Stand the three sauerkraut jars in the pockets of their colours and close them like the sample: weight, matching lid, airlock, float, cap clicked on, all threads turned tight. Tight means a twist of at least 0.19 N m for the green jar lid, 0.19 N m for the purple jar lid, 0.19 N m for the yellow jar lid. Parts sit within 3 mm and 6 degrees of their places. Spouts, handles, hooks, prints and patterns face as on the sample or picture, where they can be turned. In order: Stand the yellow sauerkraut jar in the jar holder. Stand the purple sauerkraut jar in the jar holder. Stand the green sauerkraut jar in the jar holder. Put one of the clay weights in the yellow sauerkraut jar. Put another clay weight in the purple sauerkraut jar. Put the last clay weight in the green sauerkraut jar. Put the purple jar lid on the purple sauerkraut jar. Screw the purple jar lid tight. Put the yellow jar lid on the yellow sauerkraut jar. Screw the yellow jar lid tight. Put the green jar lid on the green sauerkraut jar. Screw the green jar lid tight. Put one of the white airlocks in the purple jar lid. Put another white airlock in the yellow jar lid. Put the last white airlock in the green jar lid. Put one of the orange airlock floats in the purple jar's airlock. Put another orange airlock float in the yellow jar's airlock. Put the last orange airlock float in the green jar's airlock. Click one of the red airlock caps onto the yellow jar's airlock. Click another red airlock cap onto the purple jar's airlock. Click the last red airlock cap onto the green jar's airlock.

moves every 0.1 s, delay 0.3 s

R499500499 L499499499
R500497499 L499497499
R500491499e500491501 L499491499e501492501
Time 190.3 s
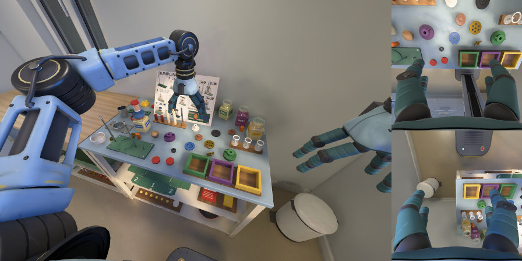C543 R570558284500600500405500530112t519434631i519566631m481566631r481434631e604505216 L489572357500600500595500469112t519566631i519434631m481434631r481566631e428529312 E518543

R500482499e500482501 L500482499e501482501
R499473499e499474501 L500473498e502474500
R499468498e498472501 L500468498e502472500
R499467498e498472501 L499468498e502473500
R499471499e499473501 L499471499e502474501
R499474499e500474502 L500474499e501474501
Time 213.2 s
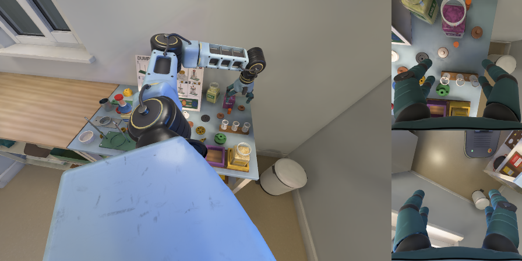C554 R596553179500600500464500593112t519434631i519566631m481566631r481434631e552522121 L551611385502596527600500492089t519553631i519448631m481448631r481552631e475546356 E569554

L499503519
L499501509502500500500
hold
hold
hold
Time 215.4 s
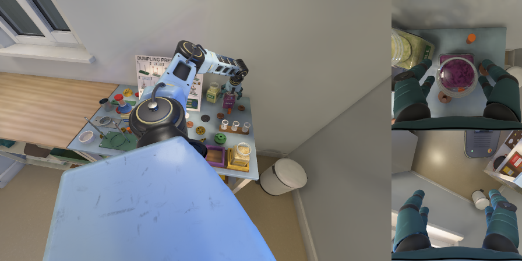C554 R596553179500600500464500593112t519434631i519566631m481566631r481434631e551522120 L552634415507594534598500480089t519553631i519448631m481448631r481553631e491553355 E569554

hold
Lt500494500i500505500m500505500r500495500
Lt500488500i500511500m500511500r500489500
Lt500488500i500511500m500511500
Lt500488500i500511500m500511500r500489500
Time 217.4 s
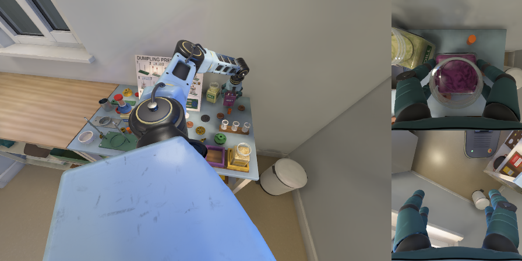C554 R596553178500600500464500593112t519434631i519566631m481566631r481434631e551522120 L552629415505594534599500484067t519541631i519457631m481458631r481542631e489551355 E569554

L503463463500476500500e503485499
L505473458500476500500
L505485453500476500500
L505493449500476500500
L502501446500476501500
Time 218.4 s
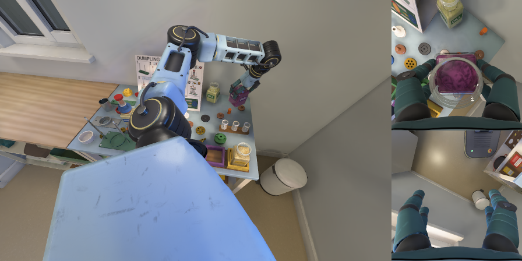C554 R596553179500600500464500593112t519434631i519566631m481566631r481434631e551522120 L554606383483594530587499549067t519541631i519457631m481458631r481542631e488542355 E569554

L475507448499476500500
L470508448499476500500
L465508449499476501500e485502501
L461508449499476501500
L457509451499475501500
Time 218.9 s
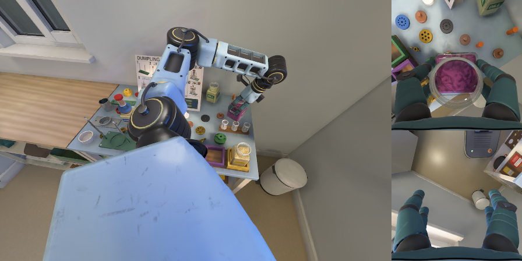C554 R596553179500600500464500593112t519434631i519566631m481566631r481434631e551522120 L548609364476594524567499574067t519541631i519457631m481458631r481542631e486543355 E569554

L456512453499476500500
L461516460499477500500
L468519467499480500500
L478521477499484501500
L486519486499488501500
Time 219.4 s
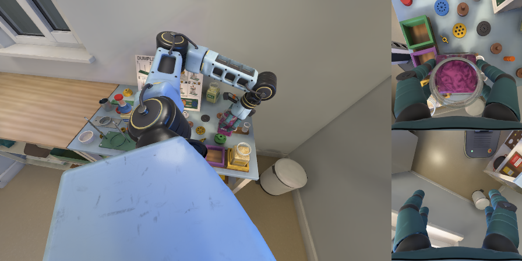C554 R596553179500600500464500593112t519434631i519566631m481566631r481434631e551522121 L531615342469594513535499594067t519541631i519457631m481458631r481542631e475547356 E569554

L493513493
hold
L499500498500499500500
hold
hold
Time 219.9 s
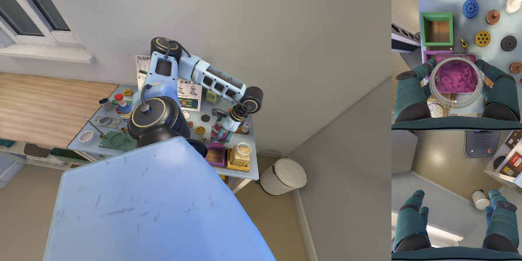C554 R596553179500600500464500593112t519434631i519566631m481566631r481434631e551522121 L524623335467594506517500599067t519541631i519457631m481458631r481542631e473549356 E569554

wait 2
L498498493
L497498485500501500500
L495500475500502500500
L494501469499502500500
L493503467499502500500
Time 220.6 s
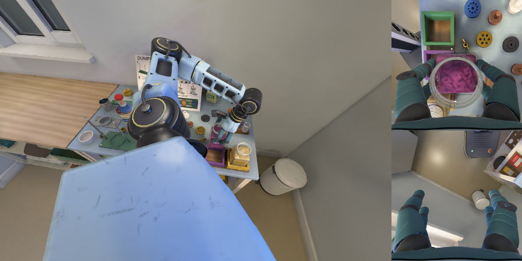C554 R596553179500600500464500593112t519434631i519566631m481566631r481434631e551522120 L524623334466594506516500599067t519541631i519457631m481458631r481542631e473549355 E569554

L494505470499502500500
L495508479500502500500
L497512489
L499513495
L499514499
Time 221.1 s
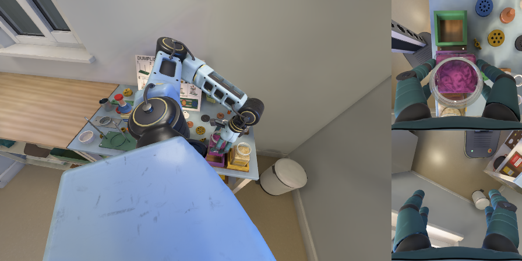C554 R596553179500600500464500593112t519434631i519566631m481566631r481434631e551522121 L522625322466594507519500598067t519541631i519457631m481458631r481542631e479549356 E569554

L499514499
L499514499
L500513499
L500511499
hold
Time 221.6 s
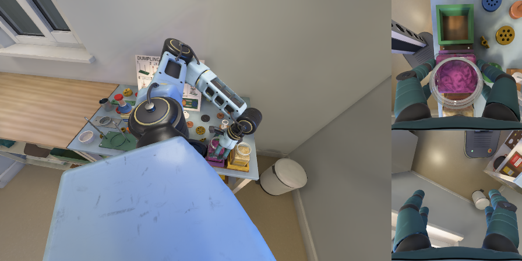C554 R596553179500600500464500593112t519434631i519566631m481566631r481434631e551522121 L521632320466594507520500598067t519541631i519457631m481458631r481542631e482551356 E569554

L499502499
hold
hold
L500498499
hold
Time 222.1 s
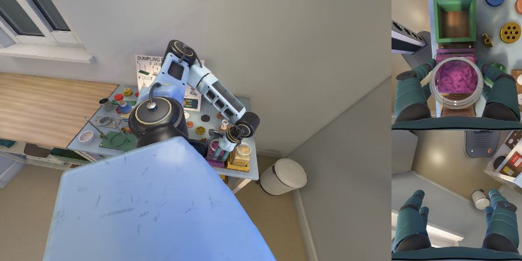C554 R596553179500600500464500593112t519434631i519566631m481566631r481434631e552522121 L522635320466594507520500598067t519541631i519457631m481458631r481542631e483551356 E569554

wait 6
Lt500474496i500541490m500540490r500461491
L499500499t500487499i500521498m500520498r500480498
L499501499t500501500i500499500m500499500r500501500
L498502499t500502500i500498500m500498500r500502500
Lt500504500i500496500m500496500r500504500
Lt500508500i500493500m500493500r500506500
Lt500508500r500507500
Lt500504500i500497500m500496500r500503500
hold
Lt500499500i500501500
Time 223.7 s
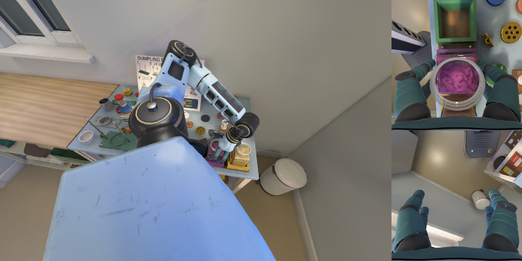C554 R596553179500600500464500593112t519434631i519566631m481566631r481434631e552522121 L521636320467594507520500598081t519548631i519452631m481453631r481548631e483552356 E569554

L499499500
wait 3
L499491500
L499482500
L500471500
L500465500
L501462500500501500500
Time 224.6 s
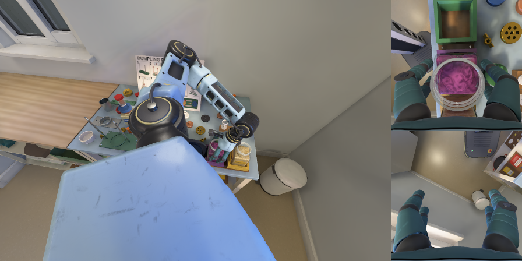C554 R596553179500600500464500593112t519434631i519566631m481566631r481434631e552522121 L521635320466594507520500598084t519550631i519450631m481450631r481550631e483552356 E569554

L503461502500503499500
L510460506499508498500
L516460512499514497500
L518465522498519496500
L516472531498521495500i500499500
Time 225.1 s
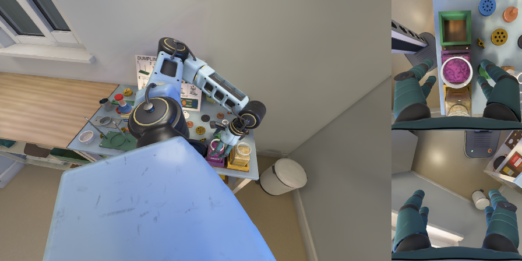C554 R596553179500600500464500593112t519434631i519566631m481566631r481434631e552522121 L522620321468594507522500598084t519550631i519450631m481450631r481550631e477549356 E569554

L511483540498523495500
L507491547499523496500
L503499552499524497500
L502503554499524498500
L501504553500524499500
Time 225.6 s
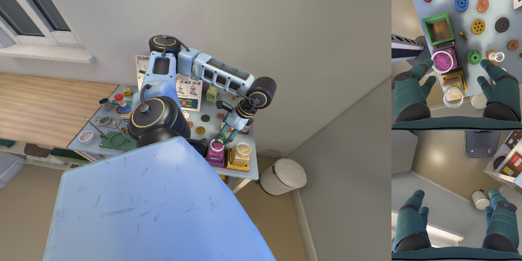C554 R596554179500600500464500593112t519434631i519566631m481566631r481434631e551522121 L528608330475596511544501590084t519550631i519450631m481450631r481550631e473547356 E569554

L501503552501524500500t500501501m500499500r500501500
L502501549503524501500
L503499547503525501500
L504496545504524501500
L504494544504524502500i500499500m500499500
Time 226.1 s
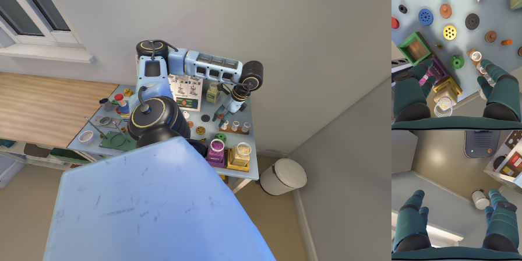C554 R596553179500600500464500593112t519434631i519566631m481566631r481434631e552522121 L530609354483597517574501567085t519551631i519450631m481450631r481550631e464550354 E569554

L504493544505524502500
L503494544505524501500r500501500
L502495547505524501500
L499497550505524500500t500501500i500499500m500499500
L498499553504524500500
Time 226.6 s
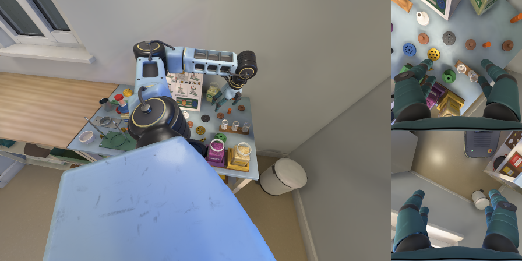C554 R596553179500600500464500593112t519434631i519566631m481566631r481434631e552522121 L532607373488596526593501538086t519551632i519449631m481449631r481551631e462550354 E569554

L497501555504524500500m500499500r500501500
L499502556504524500500
L502503556504525499500i500499500m500499500
L506504555504525499500
L508504553504524499500r500501500
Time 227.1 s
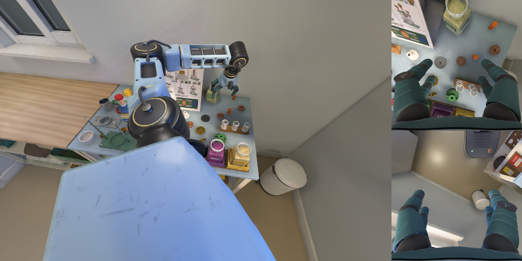C554 R596553179500600500464500593112t519434631i519566631m481566631r481434631e552522121 L533607394498595532600501505088t519552632i519448631m481449631r481552631e461550353 E569554

L509505551504524499500
Re500500500 L508506549503524499500e525494505
L505509545501522499500
L500509541500520500500
L497509532499515501500
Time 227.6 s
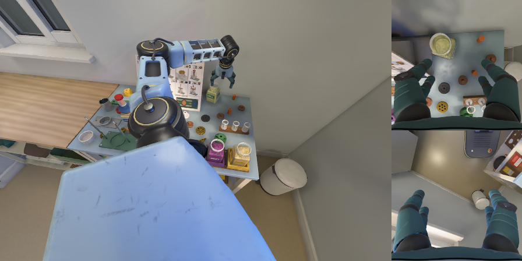C554 R596553179500600500464500593112t519434631i519566631m481566631r481434631e552522121 L536609417510593534595500470088t519552632i519448631m481448631r481552631e468549355 E569554

L495508522499511501500
L497505512
L498502505500503500500
hold
hold
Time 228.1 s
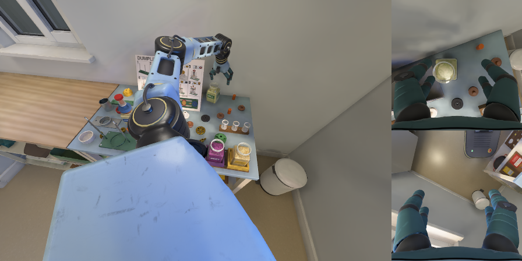C554 R596553179500600500464500593112t519434631i519566631m481566631r481434631e552522120 L536613430517594529586500449088t519552632i519448631m481448631r481553631e478548356 E569554

hold
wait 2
L496502499500497500500
L492505498500495500500
L487510498501491500500
L484514497501488500500
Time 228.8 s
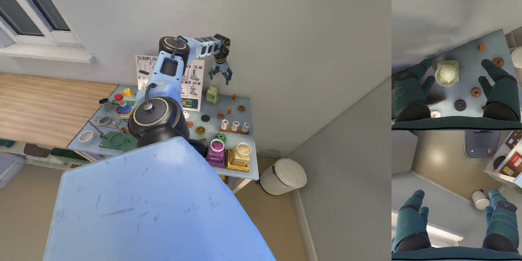C554 R596553179500600500464500593112t519434631i519566631m481566631r481434631e552522120 L535613432518594529585500447088t519552632i519448631m481448631r481553631e479549356 E569554

L483518497501487500500
L484521497500487500500
L487525498500490500500
L491529498500494500500
L495532498500497500500
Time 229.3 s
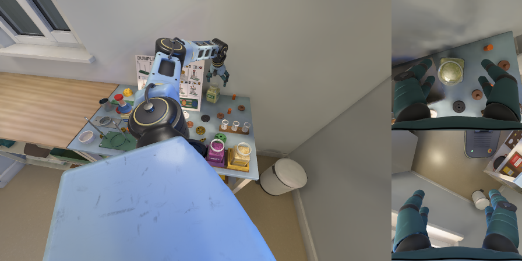C554 R596553179500600500464500593112t519434631i519566631m481566631r481434631e552522121 L530619431514594532591500460088t519552632i519448631m481448631r481553631e476550356 E569554

L497533498
L498529499
L499524499
L499514499
L500507499
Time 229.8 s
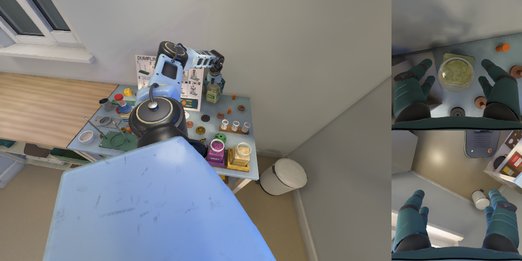C554 R596553179500600500464500593112t519434631i519566631m481566631r481434631e552522121 L527630431511594532594500467088t519552632i519448631m481448631r481553631e478552356 E569554

hold
hold
hold
Lt500496500i500505500m500505500r500495500
Lt500490500i500511500m500511500r500489500
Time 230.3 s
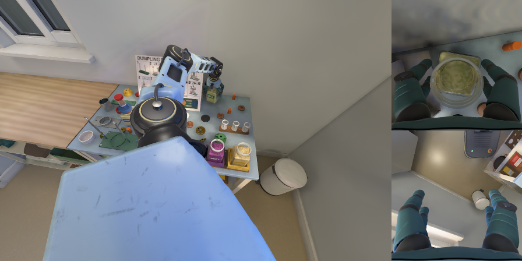C554 R596553179500600500464500593112t519434631i519566631m481566631r481434631e552522121 L527637431511594532594500467088t519552632i519448631m481448631r481553631e481555356 E569554

Lt500490500i500511500
Lt500499500i500511500m500499500r500489500
Lt500497500i500505500m500506500r500495500
Lt500485499i500519498m500524498r500481498
Lt500474497i500535493m500541493r500466493
Lt500471495i500540489m500545489r500460489
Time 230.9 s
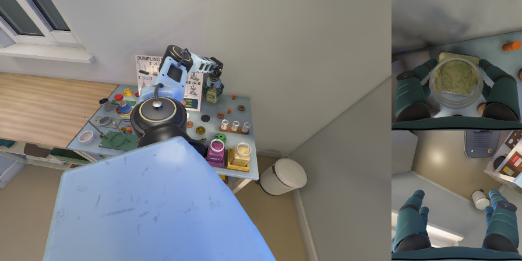C554 R596553179500600500464500593112t519434631i519566631m481566631r481434631e552522120 L527637431511594532594500467073t519547632i519458632m481452631r481542632e481555356 E569554

Lm500544490
Lm500543490
hold
hold
hold
hold
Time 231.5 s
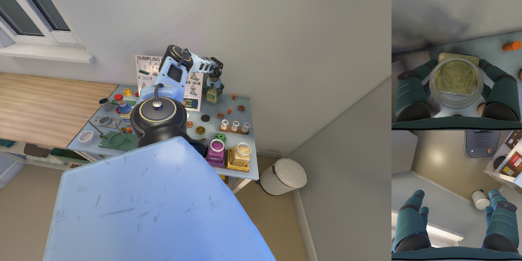C554 R596553179500600500464500593112t519434631i519566631m481566631r481434631e552522120 L527637431511594532594501467068t519544631i519460631m481455631r481540631e481555356 E569554

L499497498
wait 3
L503488497501497499500
L507479496501493499500
L512474492501486499500
L514474488500479500500
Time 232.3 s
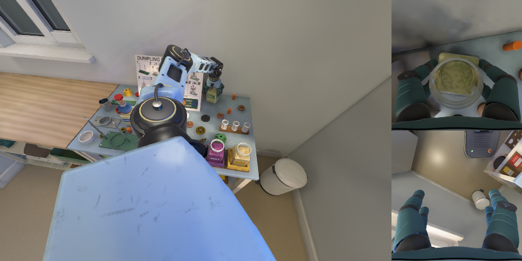C554 R596553179500600500464500593112t519434631i519566631m481566631r481434631e552522120 L527637431511594532594501467068t519544631i519460631m481455631r481540631e480555355 E569554

L514478482500474500500
L511480478500472500500
L505483473500471500500
L500484470500471500500
L495486468500471500500
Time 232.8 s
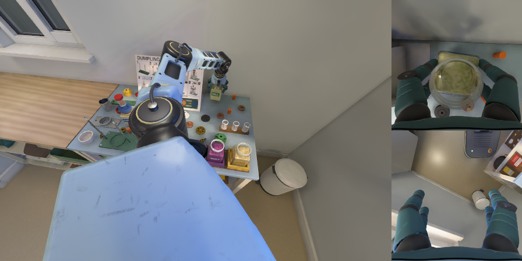C554 R596553178500600500464500593112t519434631i519566631m481566631r481434631e551522120 L532629427503594534600500491068t519544631i519460631m481455631r481540631e480552355 E569554

L493487467501471499500
L490489467500470500500
L489491467500470500500
L487493467499470500500
L486494468500471500500
